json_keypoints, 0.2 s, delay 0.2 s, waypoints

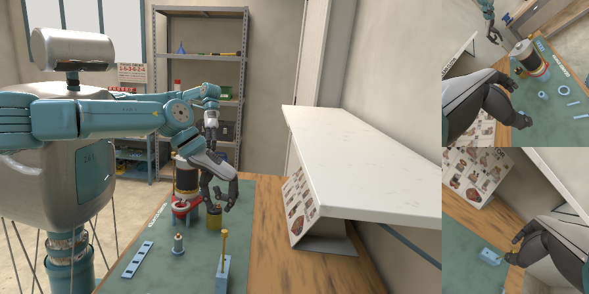R 612 -253 1010, -1 0 -100, 100 -9 -1, 13, tips 15 27 124, 15 67 125, 6 43 74. L 500 206 1008, 0 0 -100, -34 94 0, 71, tips 16 -4 124, 24 -90 125, 7 -90 125. Base. Camera 689 -817 1327, -13 95 -30, 99 15 4
{"right": {"points": [612.4, -253.5, 1130.2, 595.2, -252.0, 1010.3, 627.9, -254.9, 1010.1], "thumb": [14.8, 27.3, 123.8], "index": [15.5, 67.2, 125.1], "middle": [6.3, 43.1, 73.6]}, "left": {"points": [500.1, 206.0, 1128.5, 484.5, 249.3, 1008.6, 515.6, 163.5, 1008.3], "thumb": [15.5, -3.6, 124.4], "index": [23.6, -89.5, 125.5], "middle": [6.6, -90.1, 125.4]}, "base": [0.0, 0.0, 0.000]}

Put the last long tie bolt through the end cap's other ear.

{"right": {"points": [632.7, -284.1, 1124.2, 616.1, -284.4, 1004.2, 649.0, -284.9, 1004.2], "thumb": [15.0, 26.8, 123.8], "index": [15.2, 66.2, 125.0], "middle": [6.2, 43.3, 73.4]}, "left": {"points": [500.4, 206.6, 1127.3, 485.5, 249.3, 1007.1, 516.6, 163.6, 1007.4], "thumb": [15.4, -3.7, 124.4], "index": [23.4, -89.1, 125.5], "middle": [6.5, -90.9, 125.5]}, "base": [-0.2, 0.3, 0.000]}
